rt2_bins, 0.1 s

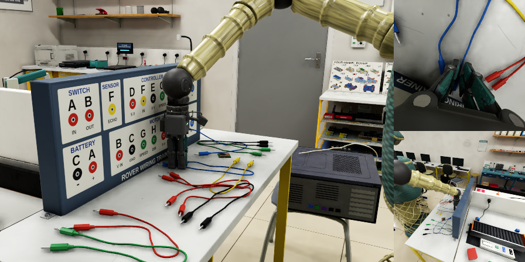R 723 -6 870, -1 1 -100, -26 96 1, 12. Camera 224 888 1233, 42 -87 -25, -90 -44 1

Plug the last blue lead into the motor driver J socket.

0 121 126 140 128 128 128 254
